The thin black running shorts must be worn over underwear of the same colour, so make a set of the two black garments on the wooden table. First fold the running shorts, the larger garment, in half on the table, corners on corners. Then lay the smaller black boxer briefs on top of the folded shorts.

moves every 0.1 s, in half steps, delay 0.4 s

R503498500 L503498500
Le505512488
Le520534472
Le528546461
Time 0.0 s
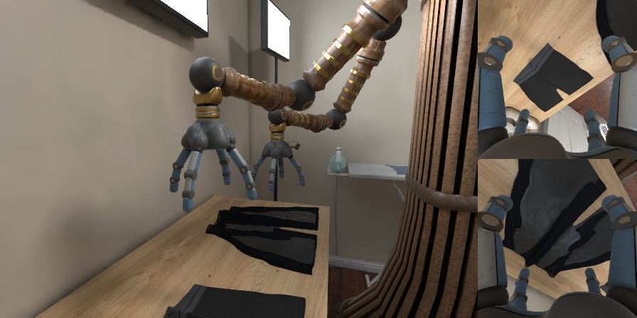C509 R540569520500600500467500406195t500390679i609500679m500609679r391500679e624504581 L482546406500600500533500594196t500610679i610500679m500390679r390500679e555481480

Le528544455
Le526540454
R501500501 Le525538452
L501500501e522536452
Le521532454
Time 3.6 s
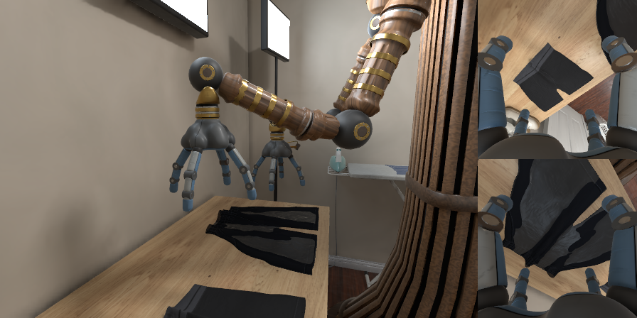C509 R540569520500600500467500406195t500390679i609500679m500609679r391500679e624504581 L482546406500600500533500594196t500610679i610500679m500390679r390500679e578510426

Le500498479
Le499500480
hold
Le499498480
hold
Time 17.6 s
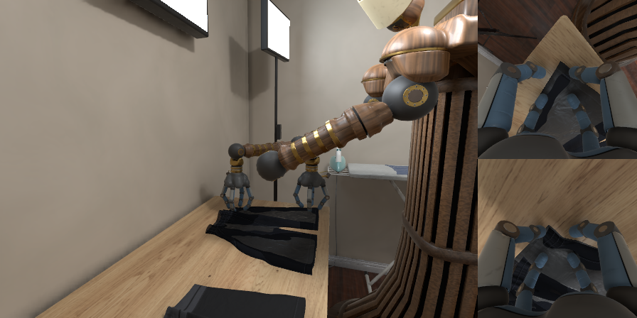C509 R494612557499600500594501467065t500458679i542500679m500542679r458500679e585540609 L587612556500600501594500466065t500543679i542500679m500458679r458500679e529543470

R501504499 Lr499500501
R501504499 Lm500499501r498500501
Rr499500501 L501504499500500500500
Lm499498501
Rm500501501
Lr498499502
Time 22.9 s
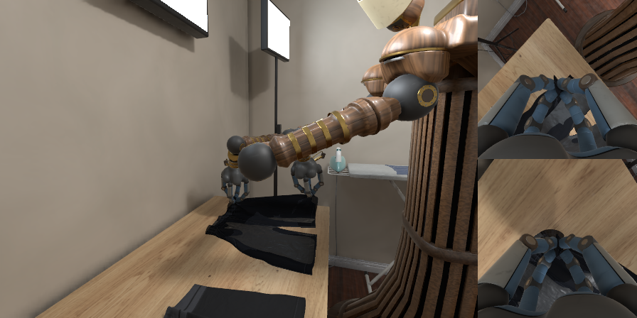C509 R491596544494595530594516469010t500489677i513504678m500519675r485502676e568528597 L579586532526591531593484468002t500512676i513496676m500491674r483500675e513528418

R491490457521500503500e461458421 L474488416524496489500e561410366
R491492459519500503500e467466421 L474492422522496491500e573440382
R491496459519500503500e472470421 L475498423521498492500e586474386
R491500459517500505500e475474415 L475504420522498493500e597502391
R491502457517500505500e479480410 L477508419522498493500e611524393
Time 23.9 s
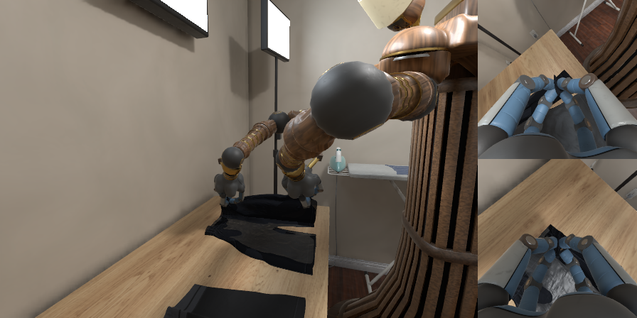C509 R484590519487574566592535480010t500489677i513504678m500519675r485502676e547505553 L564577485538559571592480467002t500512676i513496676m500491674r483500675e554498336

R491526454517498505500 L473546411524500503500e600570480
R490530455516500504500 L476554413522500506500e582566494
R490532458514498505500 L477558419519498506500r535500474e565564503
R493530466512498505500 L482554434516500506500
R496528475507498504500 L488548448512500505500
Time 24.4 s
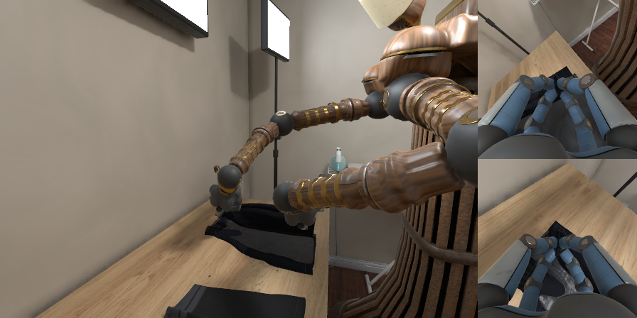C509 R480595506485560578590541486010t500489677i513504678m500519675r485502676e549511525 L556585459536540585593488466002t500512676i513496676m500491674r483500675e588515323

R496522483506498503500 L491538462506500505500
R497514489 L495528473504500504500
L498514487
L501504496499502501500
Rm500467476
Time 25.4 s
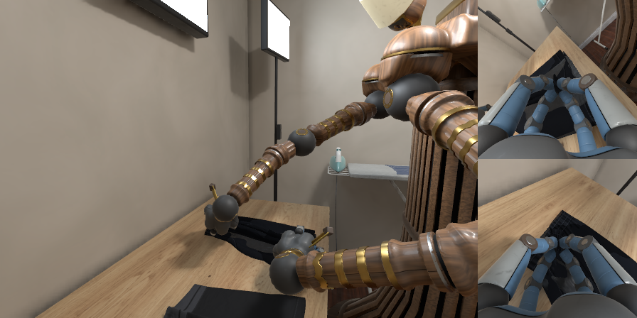C509 R477604495483550585589544491010t500489677i513504678m500519675r485502676e561525497 L549601438532526591594501467002t500512676i513496676m500491674r483500675e603532325

hold
Ri459496466r538498471 Lr534500474
Rt500519485i469496475m500474483r529498479 Lt500483488i473504480m500523483r526500482
Rt500501496i492496492m500492496r508498494 Lt500500497i494504494m500502497r508500495
Rt500486501i512496500m500507504r490498502 Lt500514502i512504502m500484504r492500502
Rt500484502i515496501m500510505r487499503 Lt500516503i515504503m500481505r489499503
Rt500484503i516497502m501511505r486500503 Lt500514504i517503505m500481506r488500504
Rt500494501i508499501r493500501 Lt500505501i508501502m500491503r494500502
Rt500500501i502500501m500501500r499500500 Lt500500501i502500501m500498501r496500502
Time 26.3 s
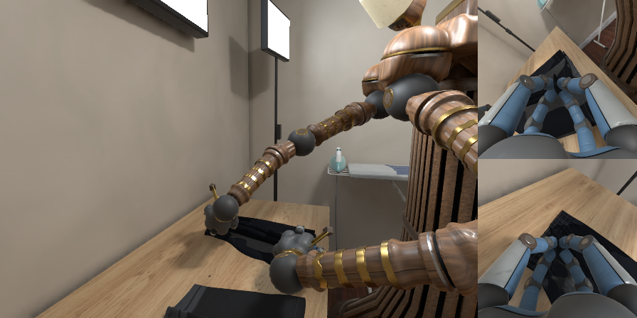C509 R477604495483550585589544491013t500486676i514503677m500518674r484501676e561525497 L549601438532526591594501467005t500514676i513497675m500489673r482501676e603532325

R504496501t500499500i502501500m500503499r498500500 Lt500498500i499499500m500502500r497500501
R507486493494500500500t500493499i508501500m500508499r492500500 L497490492493500502500t500499500r497500501
R508472483489500498500t500487499i513500500m500513500r487500500 L493478480485500505500e491452483
R508456483481500497500t500489500m500511500r488500500 L495464479476500508500r499500500e486424477
R508450485474500495500i507500500 L494456483472500510500r501500500e482406475
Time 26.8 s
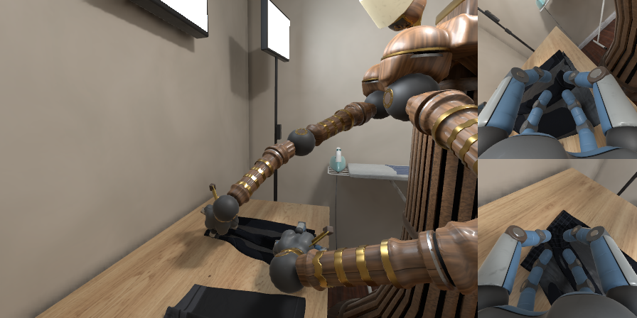C509 R477604495483550585589545492039t500471679i529499679m500529679r471500679e561525498 L549601438532526591594500466039t500529679i529501679m500470679r473500679e603531325

R507448493473500494500i503500500m500503500 L495454490469500513500e475396480
R506452497473502494500 L497458497468500511500
R504458501473502494500 L499462501468500511500
R502462504473500494500 L497464506468500511500
R502464507473500494500 L499466510468500511500
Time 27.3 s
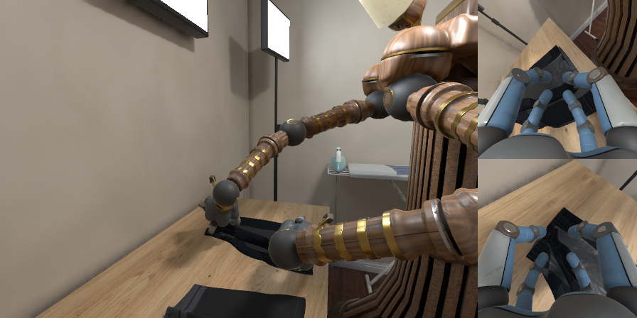C509 R478596490484563576590541486064t500458679i542500679m500542679r458500679e551511513 L547594433530545584594500466036t500528679i528500679m500472679r471500680e599509319

R503466511473502494500e489472566 L501468514468500511500e436384520
R503470514471502493500e493476567 L499472518468500511500e424380536
R502474518470500494500 L500474521468500511500e417382552
R501478520471500496500 L500476524469500510500e416394562
R501478523473500494500 L501478528469502507500e417416565
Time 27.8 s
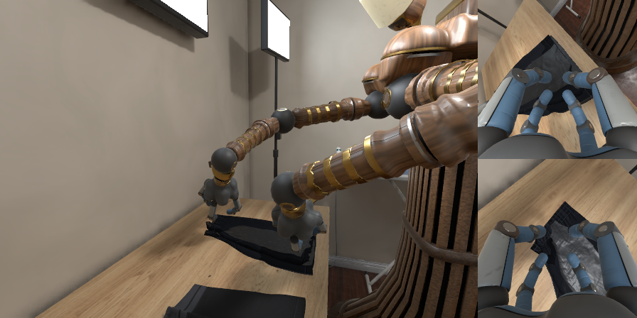C509 R479586490487580558592531477065t500457679i542500679m500542679r457500679e547502533 L546586434524571566594500466036t500528679i528500679m500472679r471500680e586478321

R502482524471500493500 L501482531468502503500e412444569
R501486525470500494500 L499486534466502501500e410468572
R501488528471502496500 L499490537466502501500e408484573
R500492530474502495500 L500492538466502504500e410496575
R501496528476500494500 L502496537466502507500e411506576
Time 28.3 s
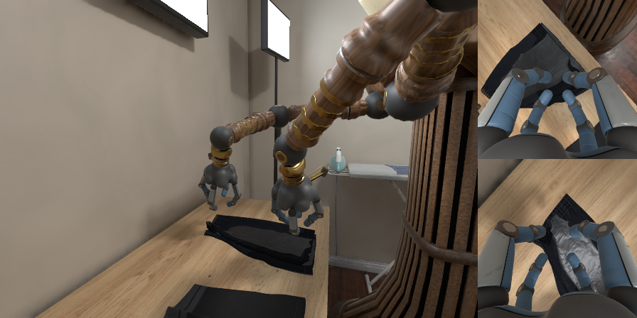C509 R479580494492593535594519470065t500457679i542500679m500542679r457500679e547499554 L545580439518589541594497466036t500528679i528500679m500472679r471500680e563451337

R501498528476500494500 L502498537468502509500e413518580
R501500525477500495500 L500500535472502510500e421530574
R502502524481500497500 L501502531476502508500e433536564
R503500514490500499500 L502500518485502505500e458528540
L502498507494500503500
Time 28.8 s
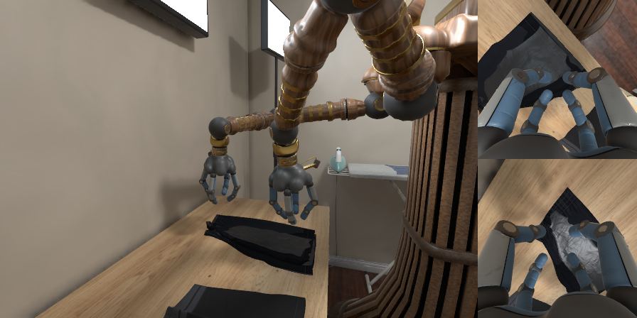C509 R478579500497599511594507467065t500457679i542500679m500542679r457500679e551502572 L544579448515598511594490466036t500528679i528500679m500472679r471500680e539450358

hold
R503498500500500500500
hold
hold
R502500504 L503500503
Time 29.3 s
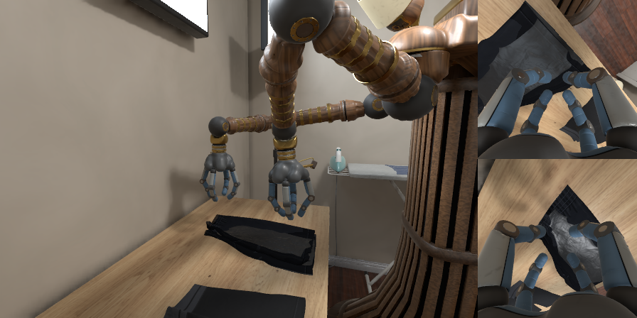C509 R478579504499600500594501466065t500457679i542500679m500542679r457500679e553505578 L543579453509599496594490467036t500528679i528500679m500472679r471500679e530455367

R503500506 L504500504
hold
L503498503
hold
R501498501
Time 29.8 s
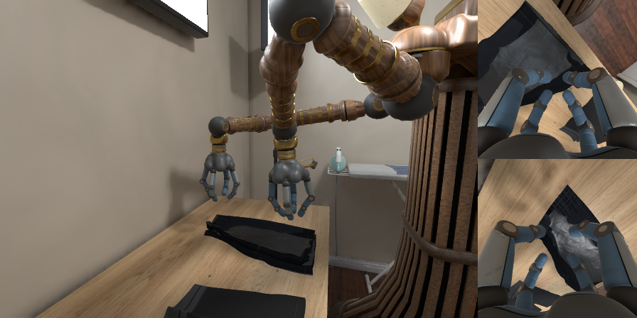C509 R478579504499600500594501466065t500457679i542500679m500542679r457500679e553505578 L543579453509599496594490467036t500528679i528500679m500472679r471500679e530455367

R503498497 L501500499t500502500i502500500m500498500r498500500
R503498473496494504500 L498502485t500508500i508500500m500492500r493500500e512522473
R503500443492488506500 L494502465t500513500i513500500m500487500r488500500e527538446
R505502418489482509500 L491504451t500512500i512500500m500487500r488500500e537526439
R503502405489480512500 L488508443e540506450
R503504402488480513500 L488510443500500503500
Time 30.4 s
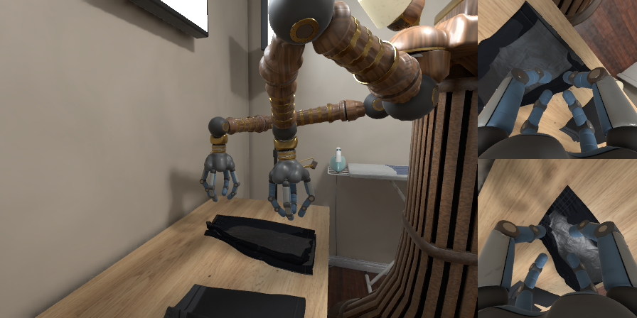C509 R478580503499600500594501467065t500457679i543500679m500542679r457500679e553505578 L543580452509599496594490467038t500529679i529500679m500471679r471500679e530455367

R503506405486480512500 L486510444500500506500
R503508405486478512500e492516455 L488510443500500506500
R504508404486478512500e494514454 L488512443
R504508404486480512500e495518452 L488514443502500504500
R503510402486480512500e496522451 L488514443e552520452
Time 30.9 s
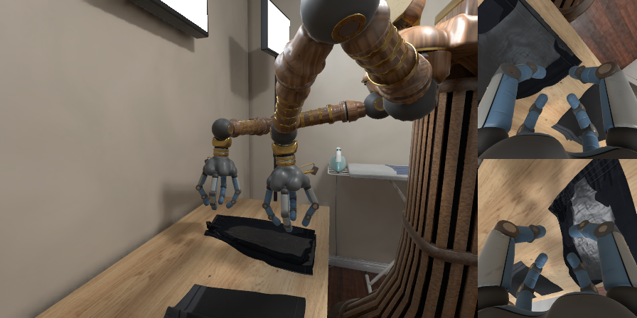C509 R478581477490599488599508485065t500457679i543500679m500542679r457500679e550509567 L539582436508600497594492467066t500543679i542500679m500457679r458500679e543459350

R501514404486480512500e499524448 L489516441500500503500e557540447
R503514405485480513500e500524446 L488516443500500503500e555530455
R504516404485480513500e502524445 L488518443499500504500e545514468
R503514405486480512500e503522440 L486520444499500504500e540506474
R502516407486480512500e504522436 L489520444500500503500e540504477
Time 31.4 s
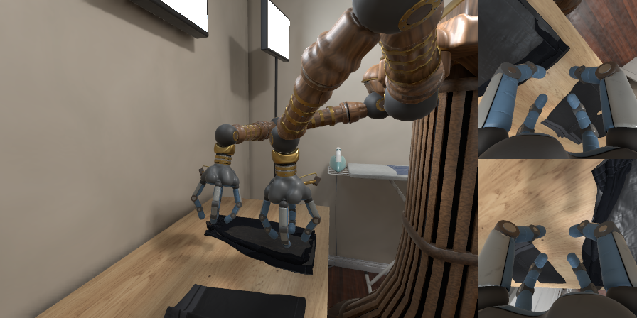C509 R478584449484595474598517503065t500457679i543500679m500542679r457500679e549513554 L535586420505600498594494466066t500543679i542500679m500457679r457500679e558462337

R502518407486480512500e507524433 L488520443500500503500e539504478
R502520407486480512500e510524430 L488522443500500503500e536508481
R503520408486480512500e512524430 L488524445500500503500e532510480
R501518419486482512500e514520434 L489520452500500503500e526510486
R500514435489486509500 L493516461500500503500e521508489
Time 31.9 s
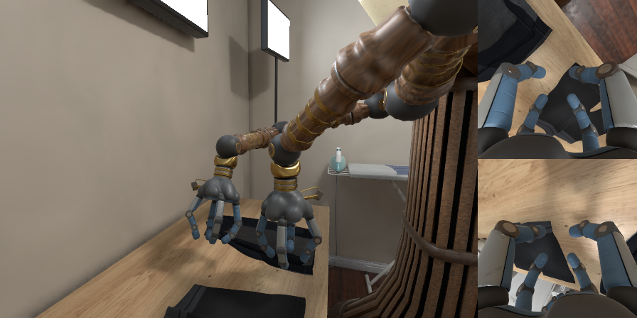C509 R478589422481590460594528520065t500457679i543500679m500542679r457500679e550519537 L531592404503600499594497466066t500543679i542500679m500457679r457500679e571464329

R502510453490490508500 L496512472500500503500
R503506467493494507500 L496508480
R501502484 L500504492
L501500499
hold
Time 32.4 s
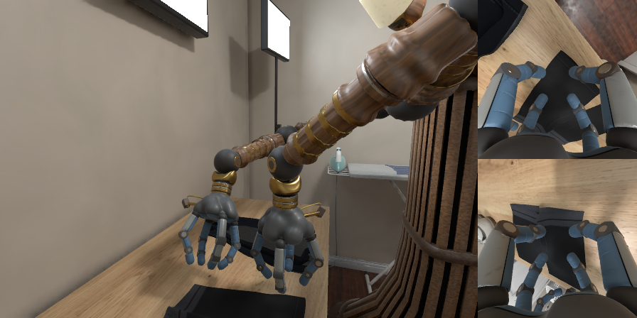C509 R478594402482584449588537530065t500457679i543500679m500542679r457500679e552522524 L528598392501600500594499466066t500543679i542500679m500457679r457500679e577465326

hold
R504498501
hold
L503498500
R506496500
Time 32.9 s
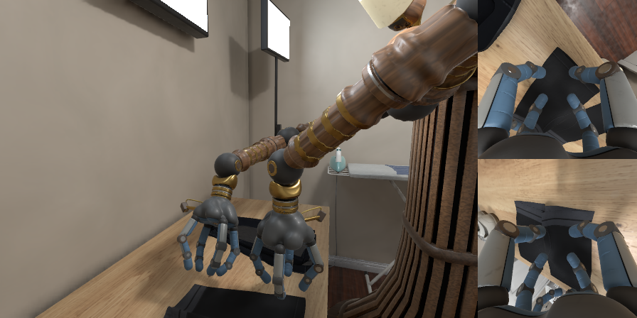C509 R478595399481582447586540531065t500457679i543500679m500542679r457500679e553524520 L527599391501600500594499466066t500543679i542500679m500457679r457500679e579466325

hold
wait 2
R501512501501500499500 L503510503
R502526504503500497500 L506526505
R502544504504500498500 L507542507500500503500
R502550504506500500500 L506550505
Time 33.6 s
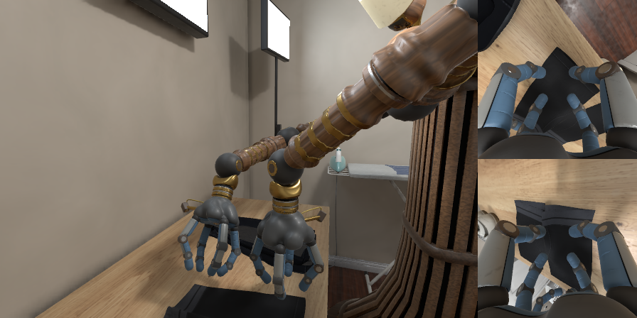C509 R478595399480582447586540531065t500457679i543500679m500542679r457500679e553524520 L527599390501600500594499466066t500543679i542500679m500457679r457500679e579466325

R503544503504500498500 L506542505e486540501
R502528504 L504528504e487526502
R503518503503500500500 L503518503e489518503
R504510501 L501512501e494514500
R504504501
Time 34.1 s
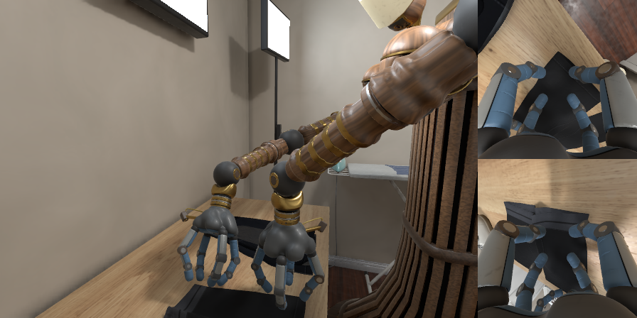C509 R478605399482585450587537532065t500457679i543500679m500542679r457500679e556528514 L528609391500600500594500466066t500543679i542500679m500457679r457500679e577476324

R503502503
Ri501501501 Lr499500500
Rm500502501
Ri502502501
Ri503502501m501502501
